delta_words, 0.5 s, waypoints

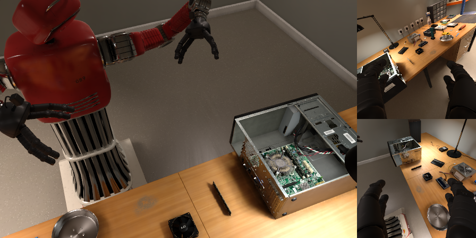R -315 606 485, 83 56 0, -3 4 -100, 126, tips 18 -74 147, 18 74 147, -18 74 147, -18 -74 147. L 64 662 898, -8 40 -91, -93 31 21, 126, tips 18 72 147, 18 -71 147, -18 -71 147, -18 71 147. Camera 996, 0 75 66, 100 0 0

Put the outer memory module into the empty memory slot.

R down 1 near 1 L right 24 down 64 near 109 tipaway 6 ccw 10 tipleft 5 close 33t500484500i500521500m500521500r500479500
